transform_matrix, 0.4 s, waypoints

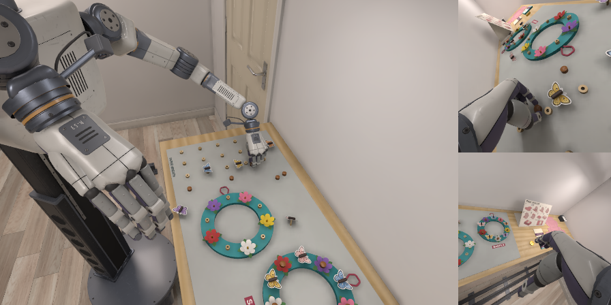R 450 -221 506, 0 0 -100, 98 -21 0, 96, tips 15 -12 123, 21 106 124, 4 106 125, -13 107 122, -28 104 102. L 509 376 25, 0 0 -100, -56 83 0, 5, tips 15 -32 124, 15 -61 125, 7 -43 74, -10 -40 65, -22 -39 59. Base. Camera 649 -390 800, -22 70 -68, 95 30 0
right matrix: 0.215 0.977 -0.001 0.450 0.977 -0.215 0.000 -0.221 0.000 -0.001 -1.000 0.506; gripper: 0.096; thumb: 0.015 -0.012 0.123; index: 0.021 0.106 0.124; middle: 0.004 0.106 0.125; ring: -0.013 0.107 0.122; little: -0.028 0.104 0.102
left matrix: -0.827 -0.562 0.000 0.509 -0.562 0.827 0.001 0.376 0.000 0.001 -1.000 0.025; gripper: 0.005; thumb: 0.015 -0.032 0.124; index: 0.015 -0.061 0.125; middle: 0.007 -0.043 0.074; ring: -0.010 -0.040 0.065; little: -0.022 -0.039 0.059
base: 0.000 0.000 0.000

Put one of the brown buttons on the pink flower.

left matrix: -0.827 -0.562 0.000 0.509 -0.562 0.827 0.001 0.369 0.000 0.001 -1.000 0.059; gripper: 0.000; thumb: 0.016 -0.043 0.121; index: 0.017 -0.051 0.122; middle: 0.007 -0.044 0.068; ring: -0.010 -0.040 0.061; little: -0.021 -0.040 0.055
